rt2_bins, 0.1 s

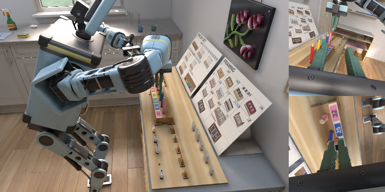R 448 -121 1044, -1 0 -100, -100 1 1, 8. L 356 195 1066, 25 -97 4, -97 -25 1, 36. Base. Camera 318 -989 1559, 6 83 -55, 100 -9 -2

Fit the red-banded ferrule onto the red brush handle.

0 130 147 128 128 128 128 255 128 128 128 128 128 128 172 128 128 128
